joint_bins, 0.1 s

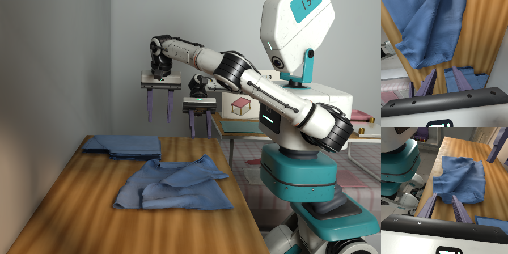R joints 89 100 -83 120 -40 76 -71, 313 -268 887, 4 76 -64, 100 -5 0, 49. L joints 120 -12 -101 47 132 -84 145, 480 -156 972, -1 -28 -96, 100 -5 0, 51. Torso joints 198. Base. Camera 607 1384 1288, -15 -96 -22, -99 14 4

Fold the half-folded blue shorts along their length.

128 128 130 130 126 127 133 97 128 131 128 131 128 129 128 102 128 128 128 128
